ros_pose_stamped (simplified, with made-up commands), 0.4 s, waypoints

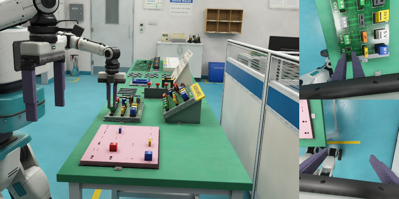R 360 -301 1061, 0 0 -100, 0 -100 0, 128. L 291 452 870, 0 0 -100, 99 15 0, 15. Base. Camera 753 -1013 1280, -18 96 -24, 98 19 3
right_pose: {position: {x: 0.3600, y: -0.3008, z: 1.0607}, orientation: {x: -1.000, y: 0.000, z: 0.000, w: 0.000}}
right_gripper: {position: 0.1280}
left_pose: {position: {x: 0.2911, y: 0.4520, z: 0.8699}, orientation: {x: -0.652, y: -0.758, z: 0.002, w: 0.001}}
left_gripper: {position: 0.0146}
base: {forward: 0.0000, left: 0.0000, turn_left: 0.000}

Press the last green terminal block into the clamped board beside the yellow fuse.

right_pose: {position: {x: 0.3591, y: -0.3012, z: 1.0610}, orientation: {x: -1.000, y: 0.000, z: 0.000, w: 0.000}}
left_pose: {position: {x: 0.2909, y: 0.4522, z: 0.8651}, orientation: {x: -0.649, y: -0.761, z: -0.001, w: 0.000}}
left_gripper: {position: 0.0000}
